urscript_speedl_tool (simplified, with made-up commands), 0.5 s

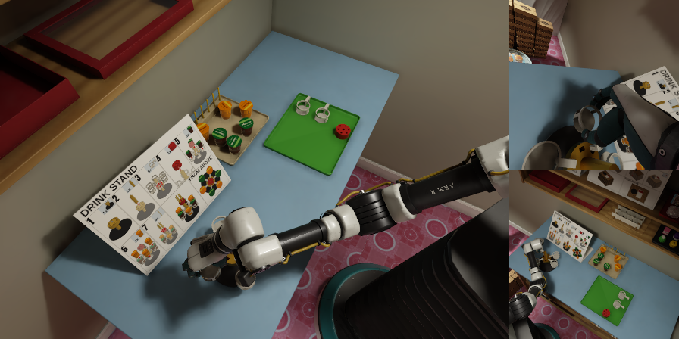R -118 795 196, 0 100 1, -97 0 -25, 48, tips 15 13 124, 24 76 125, 6 77 125, -11 42 56, -22 42 51. Base. Camera 1745, 0 84 54, 100 0 0

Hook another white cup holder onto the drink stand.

speedl(in_tool([0.013, -0.006, 0.019, 0.00, 0.00, 0.00]), a=5)
rq_move(165)
set_thumb([0.000, 0.000, 0.000])
set_index([0.000, 0.000, 0.000])
set_middle([0.000, 0.000, 0.000])
set_ring([0.000, 0.000, 0.000])
set_little([0.000, 0.000, 0.000])
set_base([0.000, 0.000, 0.000])
